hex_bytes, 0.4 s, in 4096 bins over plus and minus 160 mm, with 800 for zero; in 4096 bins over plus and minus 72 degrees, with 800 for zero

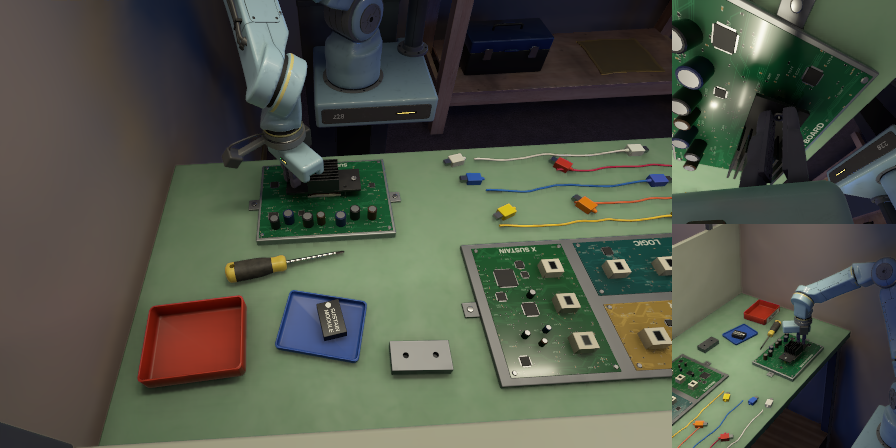R -97 518 508, -1 100 0, -64 -1 77, 9. Camera 570, -2 79 61, 100 3 0

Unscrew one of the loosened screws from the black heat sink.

80F7FD7FE8077FA60EFE4
